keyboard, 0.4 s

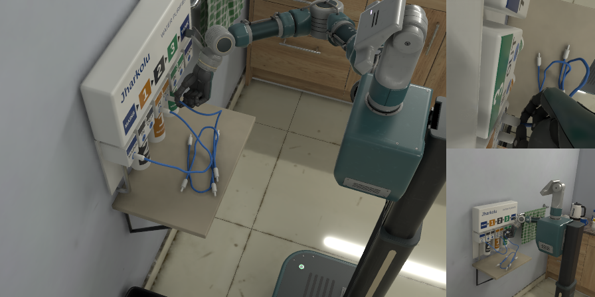R -130 1200 1069, -68 23 -69, 15 97 17, 0, tips 18 42 105, 19 56 107, 7 45 62, -10 44 56, -22 42 50. Camera 1436, 1 80 60, 100 -1 0

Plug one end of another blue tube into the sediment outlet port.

> d5 f3 s2
